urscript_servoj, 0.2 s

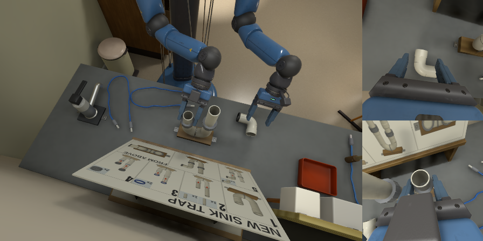R joints -35 16 95 -43 -84 55, 601 -37 151, 69 -35 -63, -44 -90 1, 50. L joints 13 9 101 21 -81 150, 593 254 86, 53 -25 -81, -34 -94 6, 69. Torso joints 732. Base. Camera 850 -79 767, -37 3 -93, 6 100 0
servoj([-0.6105, 0.2877, 1.6650, -0.7548, -1.4680, 0.9525]) # right
rq_move(120) # right
servoj([0.2310, 0.1618, 1.7601, 0.3729, -1.4220, 2.6185]) # left
rq_move(67) # left
set_torso([0.732])
set_base([0.000, 0.000, 0.0000])

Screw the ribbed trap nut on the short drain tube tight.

servoj([-0.6094, 0.2841, 1.6690, -0.7510, -1.4659, 0.9578]) # right
rq_move(79) # right
set_base([0.000, 0.000, 0.0001])
